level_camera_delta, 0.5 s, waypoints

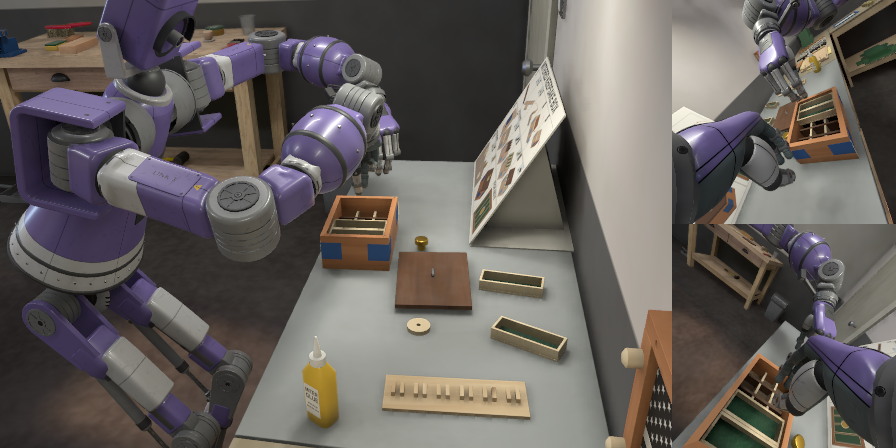R 14 506 1137, 0 100 6, 13 -6 99, 14, tips 15 32 124, 24 61 125, 6 61 125, -10 40 66. L 62 534 1286, 5 99 -16, -30 17 94, 14, tips 15 -32 125, 24 -61 125, 7 -61 125, -10 -40 66. Base. Camera 1507, -3 46 89, 100 6 0

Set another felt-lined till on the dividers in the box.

R500500500500500500501t500500500i500500500m500500500r500500500 L500500500t500500500m500500500r500500500 B577499503
